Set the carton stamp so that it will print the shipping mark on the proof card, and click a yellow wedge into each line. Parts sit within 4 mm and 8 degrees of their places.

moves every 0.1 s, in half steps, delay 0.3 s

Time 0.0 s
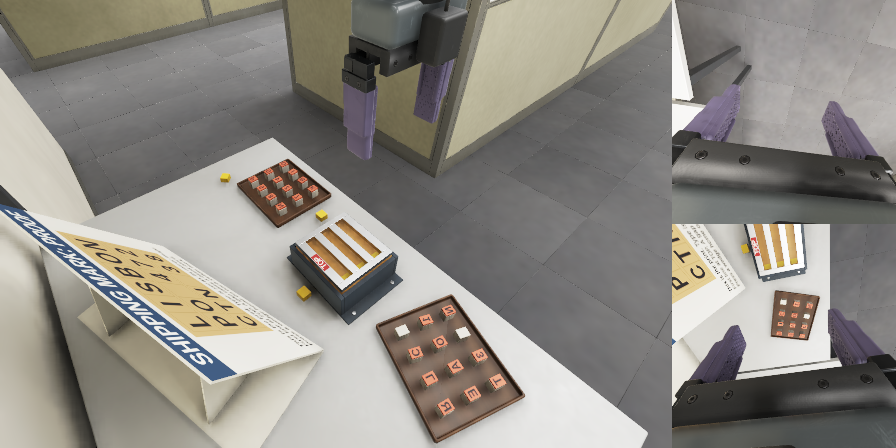C548 R515552329500600500576500564094e461454370 L632560370500600500576500565094e623527456

hold
B500500505
B500500518
B500500535
B500500549
B500500559
B500500564
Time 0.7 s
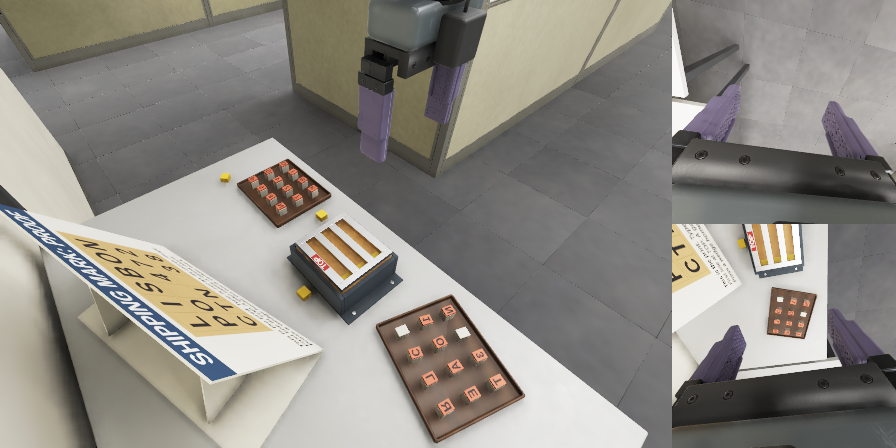C548 R520552328500600500574500567094e464454368 L636560372500600500574500567094e623527457

B500500564
B500500558
B500500547
B500500533
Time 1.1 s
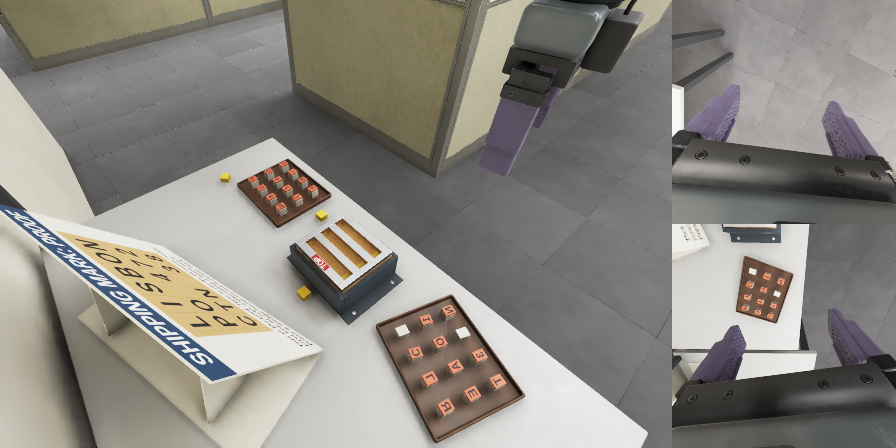C548 R549552323500600500560500580094e485454353 L655560389500600500560500580094e626527469

B500500516
hold
hold
hold
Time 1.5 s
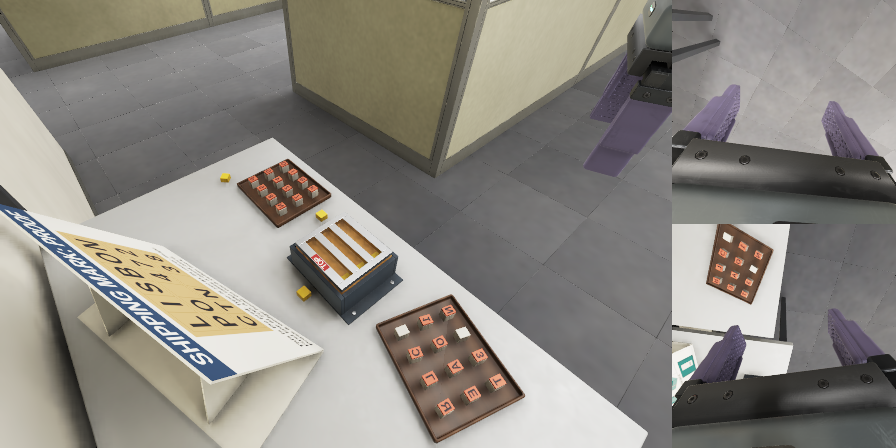C548 R570552324500600500550500587094e505454344 L666560402500600500549500587094e627527479

hold
hold
R500504500 L500506500
R500516500e500516500 L500516500e500516500
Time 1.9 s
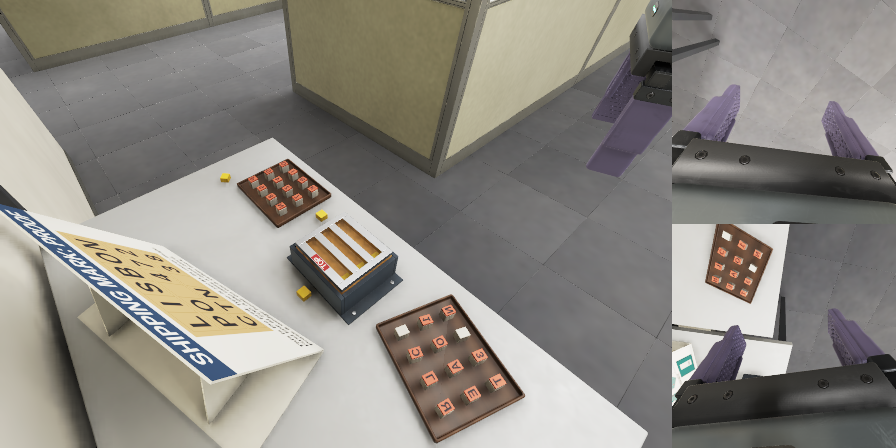C548 R569552324500600500550500587094e505454343 L666560402500600500550500587094e627527480

R500532500e500534500 L500530500e500534500
R500544502e500542500 L500542500e500544500
R500550500e504542499 L500552500e498544502
R500550500e504540499 L500550500e498542502
R500544500e502540500 L500542500e500540500
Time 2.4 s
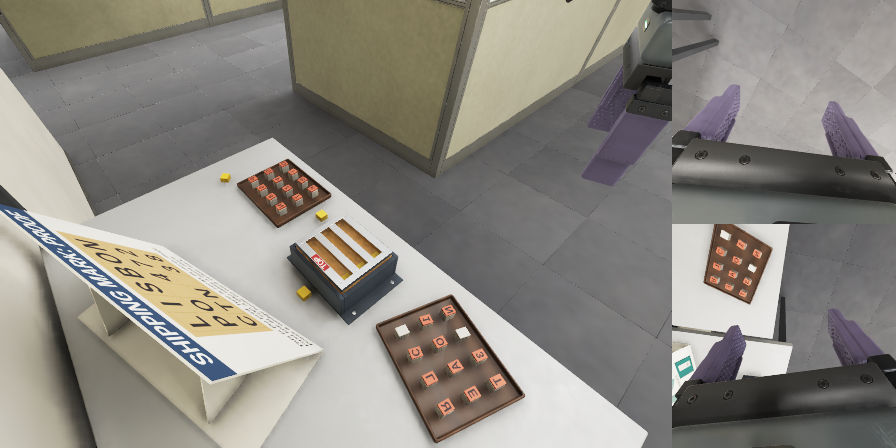C548 R569556324500600500550500587094e505458343 L666564402500600500550500587094e627531480

R500540500e500542500 L500540500e500540500
R500540500e500540500 L500540500e500540500
R500538500e500540500 L500538500e500540500
R500538500e500540500 L500538500e500540500
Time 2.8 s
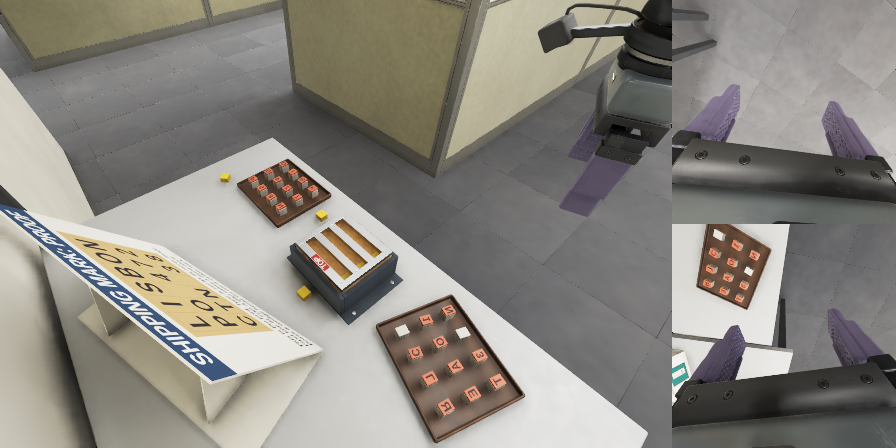C548 R569567324500600500550500587094e506467343 L666574402500600500549500587094e627541480

R500538500e500540500 L500538500e500540500
R500538500e500540500 L500538500e500540500
R500530500e498540502 L500530500e502538498
R500516500e496530501 L500516500e504526499
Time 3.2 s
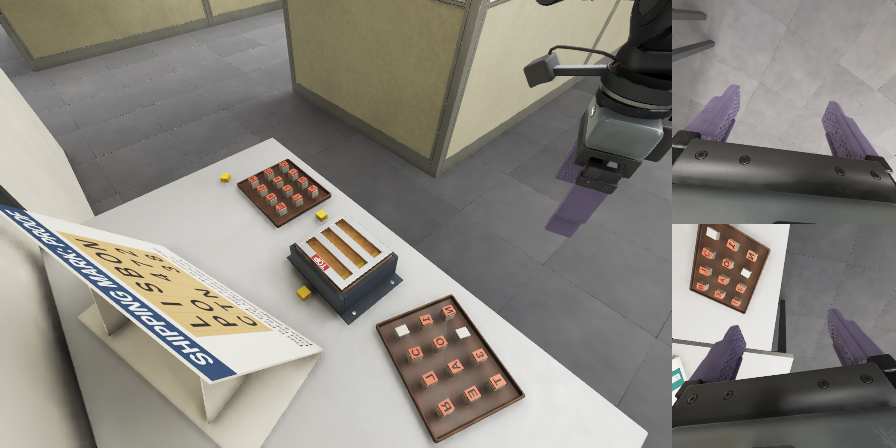C548 R569576324500600500550500587094e506476343 L666583402500600500550500587094e627550480

hold
hold
hold
R500502500
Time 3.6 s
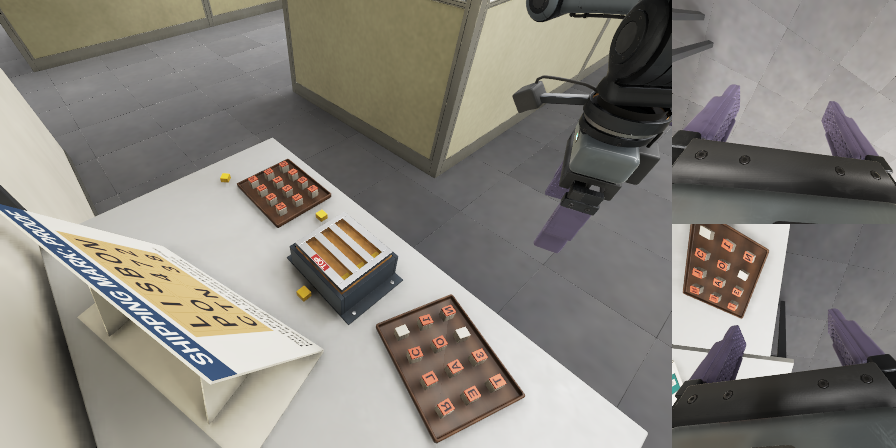C548 R569582324500600500550500587094e505484343 L666590402500600500549500587094e627557480

hold
R490506506500506500500e489508504
R477514519500514500500e480510508
R463524535500524500500e481478512
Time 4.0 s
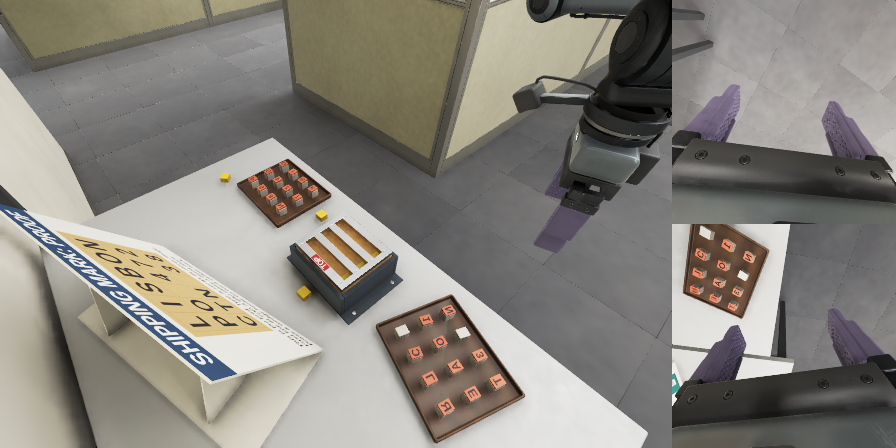C548 R569582324500600500550500587094e505484343 L666590402500600500549500587094e627557480

R448534548500534500500e486440517
R434540555500540500500
R426544563500546500500
R426546565500548500500
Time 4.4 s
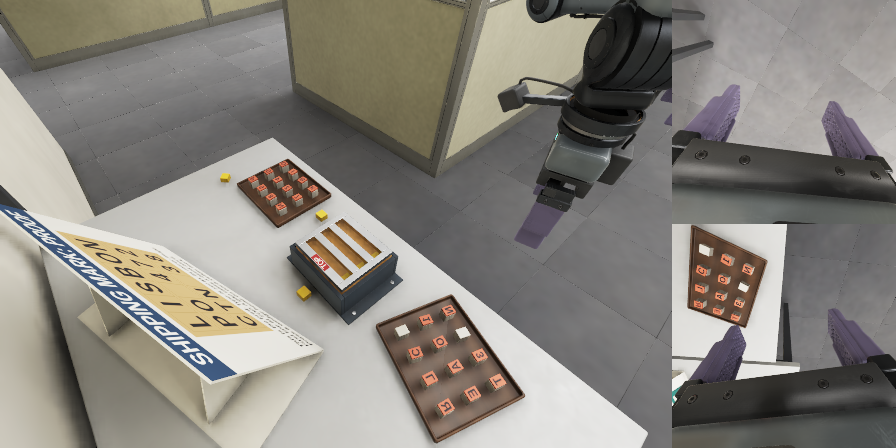C548 R565585328500600500559500581094e502483345 L666590402500600500549500587094e627557480

R431542560502542498500
R443534551502534498500
R461522534500524500500
R477512519500514500500
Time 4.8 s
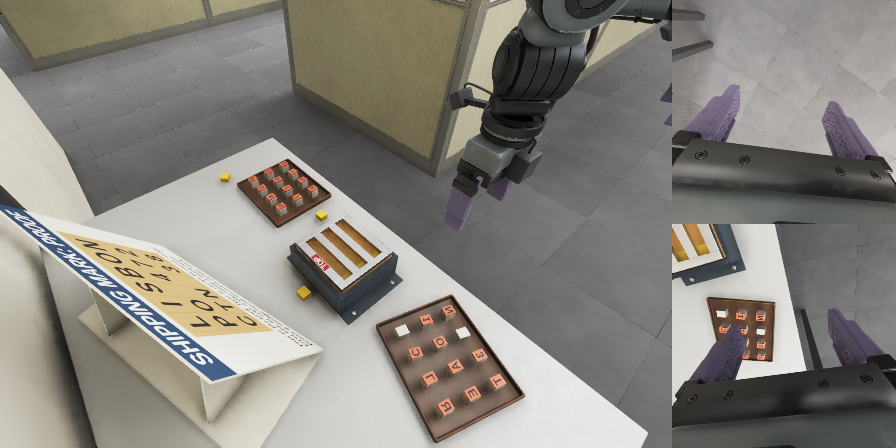C548 R550595341500600499582501557094e499471349 L666590402500600500549500587094e627558480

R490506506500506500500
hold
R500500500
hold
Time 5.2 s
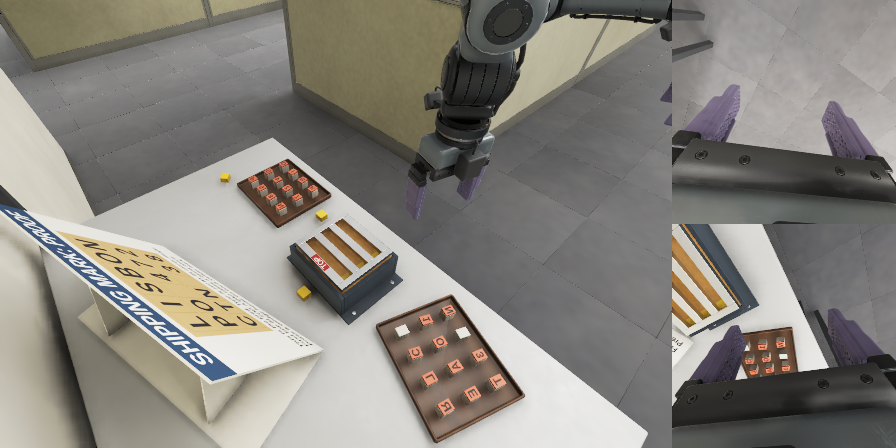C548 R541600349501600500592500539094e498469351 L666590402500600500549500587094e627558480

R499500496500500500460
R498498473500500500460
R496500446500500500460
R493518414
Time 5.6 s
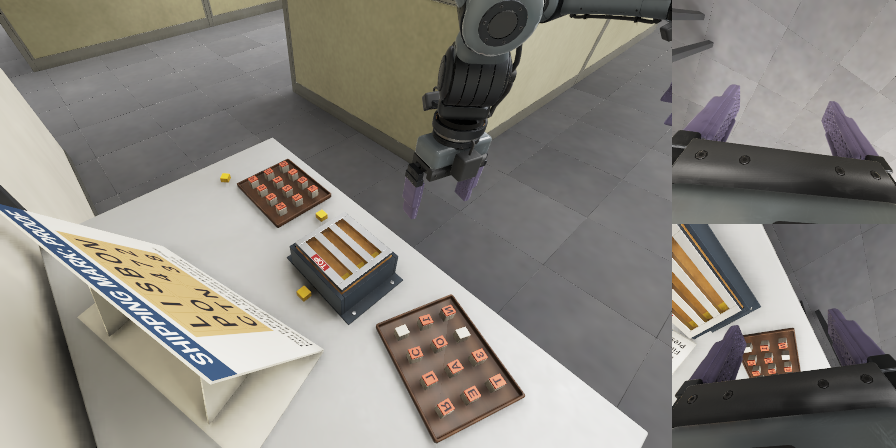C548 R540600349500600500592500539094e498469351 L666590402500600500549500587094e627558480

R489538393500500500460
R487550386500500500460
R489552387500500502470
R489554387
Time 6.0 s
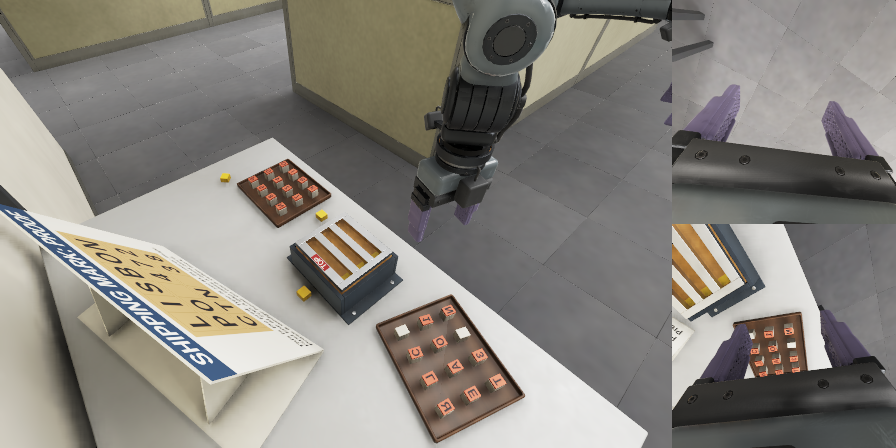C548 R539603335500600500592500539071e498471350 L666590402500600500549500587094e627558480

R489554387498500500500
R489552395
R489552403
R493554424
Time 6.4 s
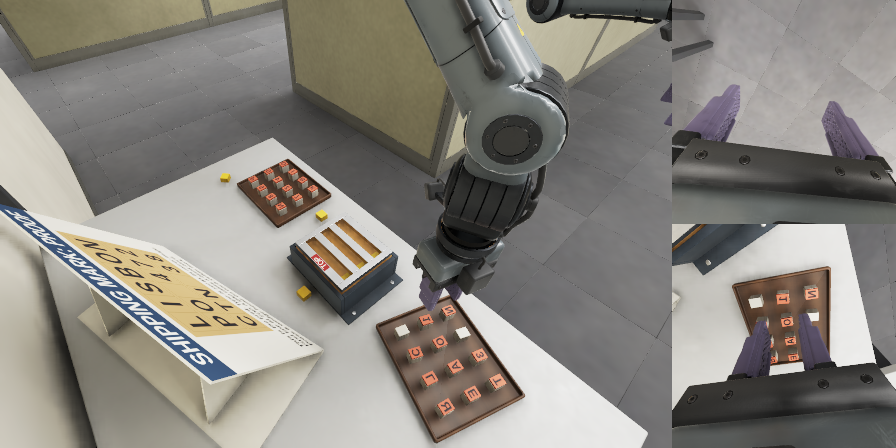C548 R536615309500600501592500539034e498489346 L666590402500600500549500587094e627558480

R496552446
R499542469
R500530490
R500516498
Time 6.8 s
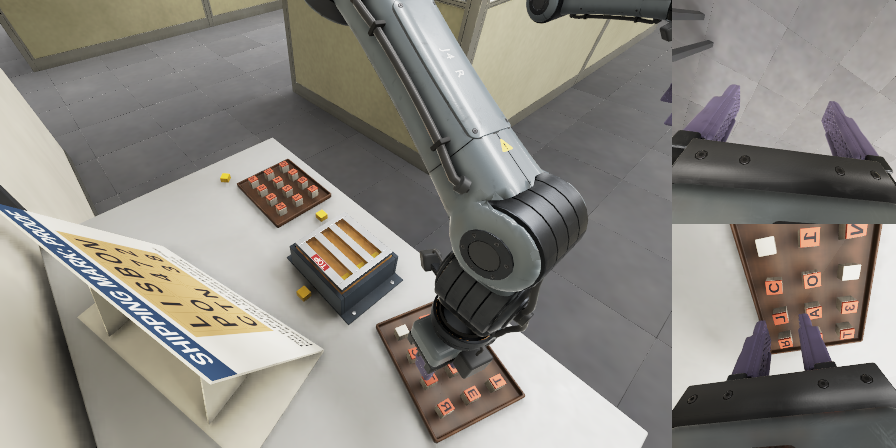C548 R534626291501600501592499539034e503515346 L666590402500600500550500587094e627558480

hold
hold
hold
R502514500
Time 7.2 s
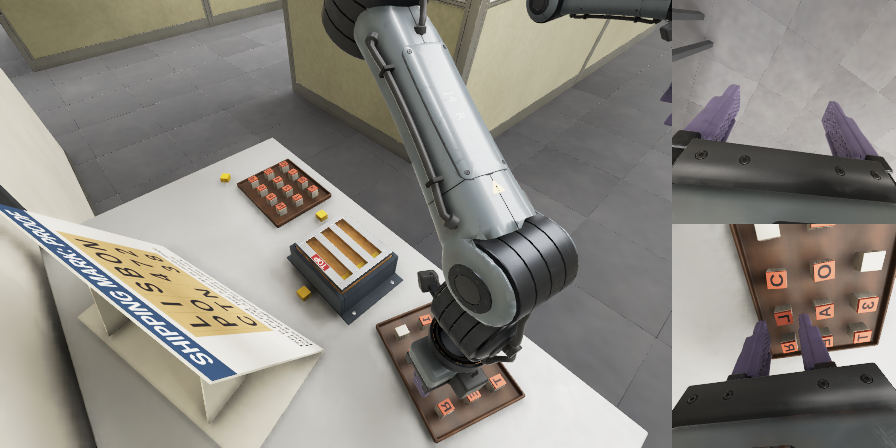C548 R533632288500600500592500539034e509523346 L666590402500600500549500587094e627558480

R502526500500498500500
R504526501
R500518500500500500478
R500510500
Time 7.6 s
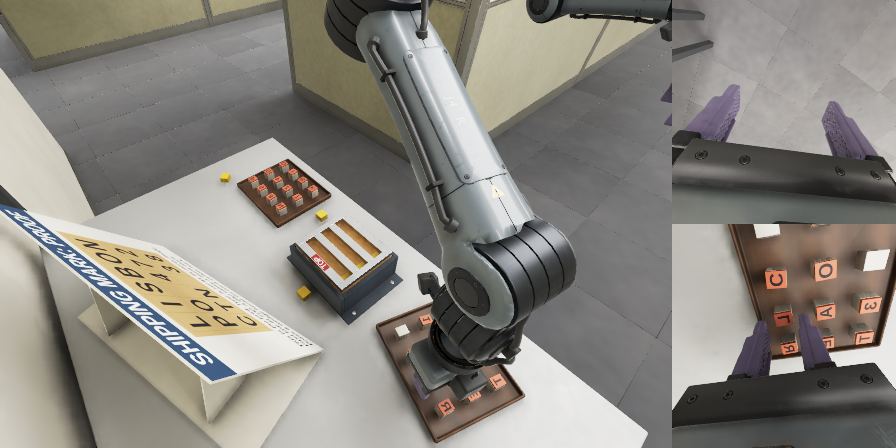C548 R534634288500600500592500539034e510524346 L666590402500600500549500587094e627558480

hold
hold
hold
hold
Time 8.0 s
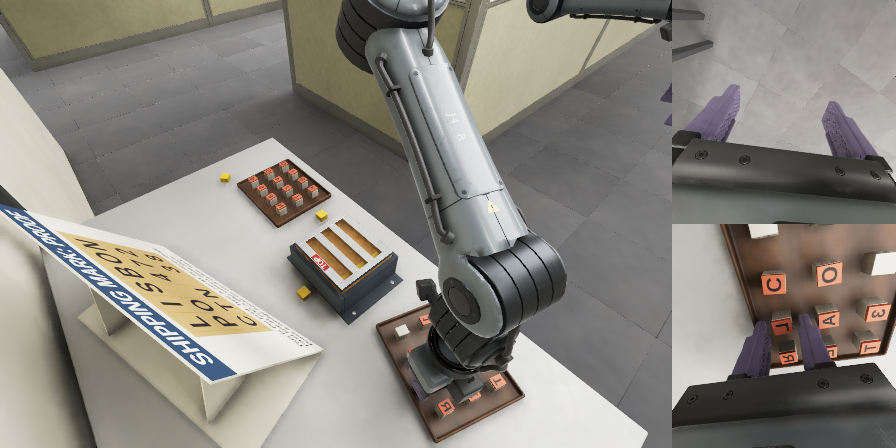C548 R534637288500600500592500539034e513528347 L666590402500600500549500587094e627558480

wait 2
R500494500
R500468500500500500490
R496436501
R489402504
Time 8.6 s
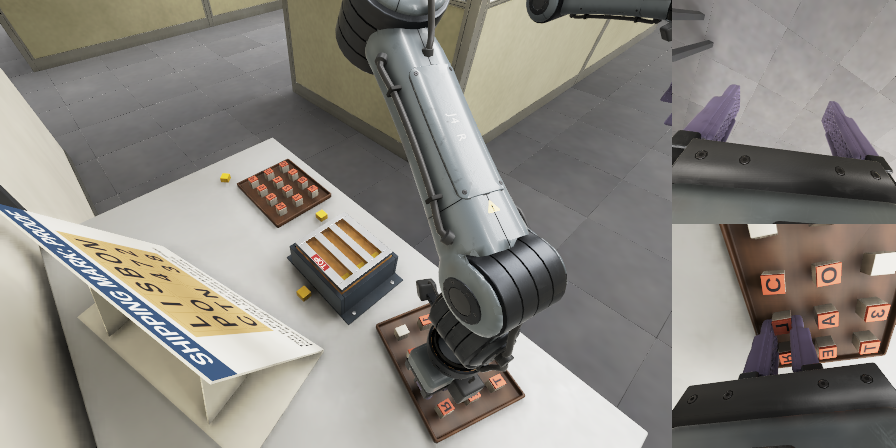C548 R534637288500600500592500539019e513528347 L666590402500600500549500587094e627558480

R487378511500498500500
R480372524500496500500
R470380540502494500500e474322506
R455396562504490499500
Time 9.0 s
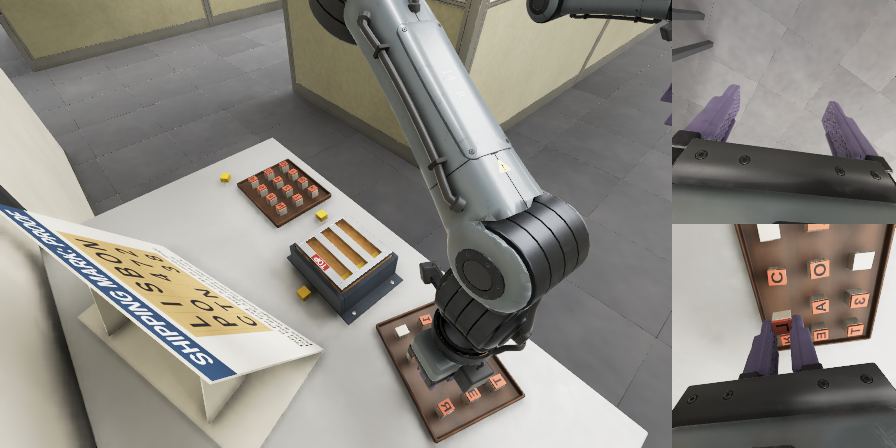C548 R533624289500600499592500539018e505516346 L666590402500600500550500587094e627558480

R440414577502488498500
R424444591502488500500
R418470600502488498500
R417496604502486498500
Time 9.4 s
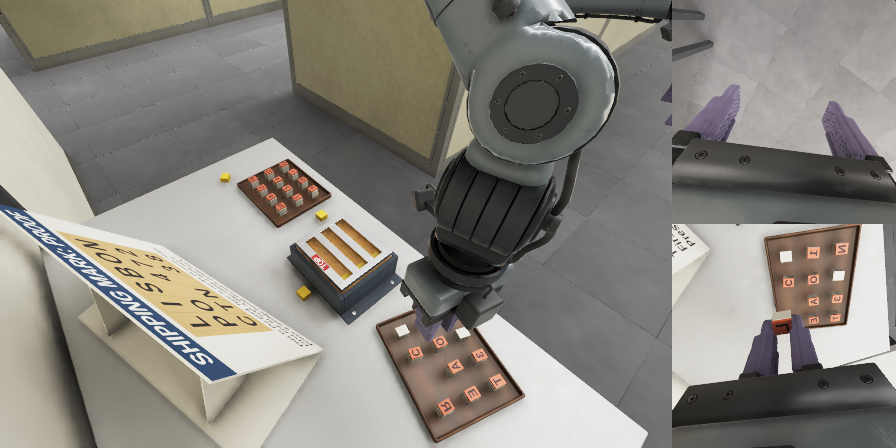C548 R527598297500600499590501544018e498479347 L666590402500600500549500587094e627557480

R417516602500484500500
R418534598500486500500
R423546593500486500500
R432568583500488500500
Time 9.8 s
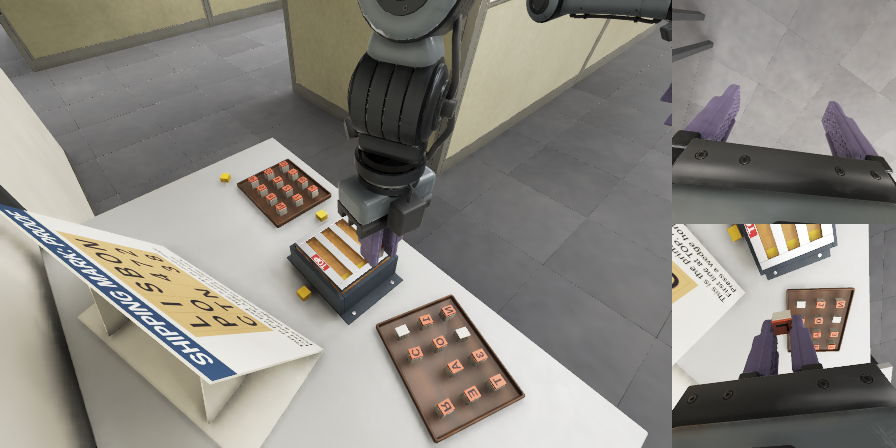C548 R510590319500600500585500553018e493458359 L666590402500600500549500587094e627557480

R445586570500490500500
R463586545500494500500
R483574523500496500500
R494552507
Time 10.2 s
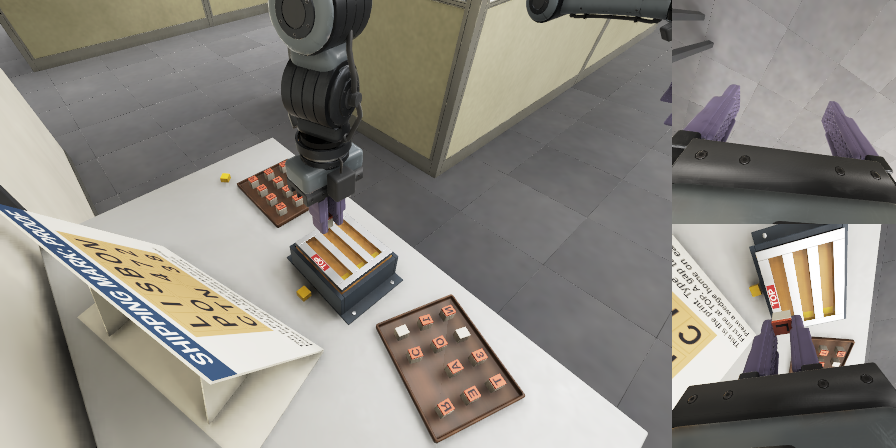C548 R493601339500600500579500562018e489458361 L666590402500600500549500587094e627557480

R498532502
R498514500
R500504500
hold
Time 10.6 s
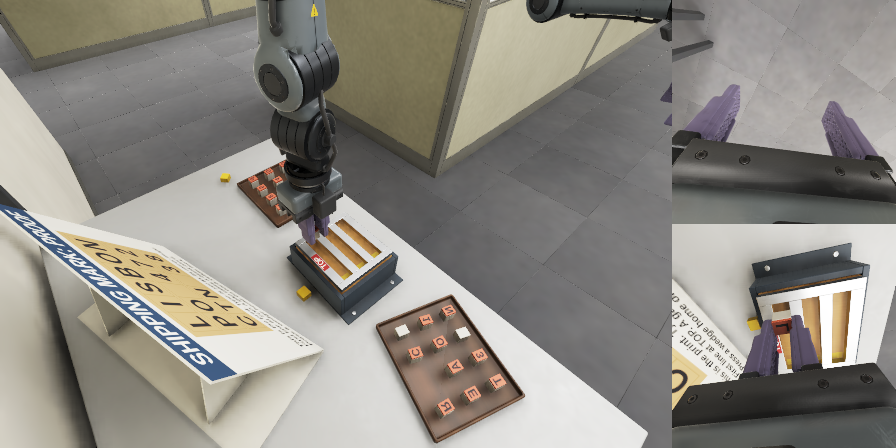C548 R488617346500600500576500565018e488472355 L666590402500600500549500587094e627557480

hold
R500502500
R498504500
R498508502
R498510502
R500512502
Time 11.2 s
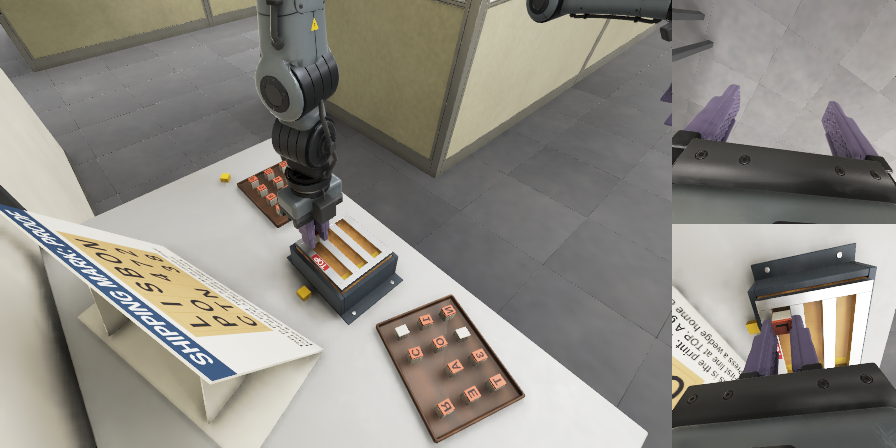C548 R488619346500600500576500565018e489474354 L666590402500600500549500587094e627557480

R498514502
R498508502
hold
hold
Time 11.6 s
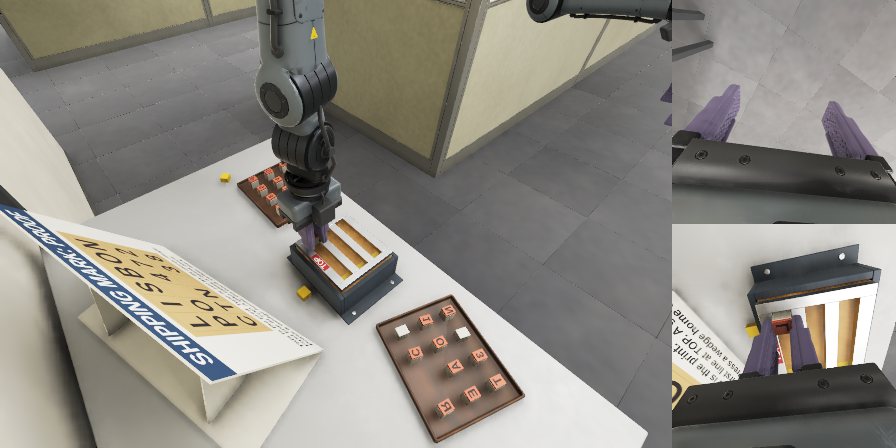C548 R487621346500600500576500565018e489476354 L666590402500600500549500587094e627557480

R500502500500500500510
R500502500500500500507
hold
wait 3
R500488502
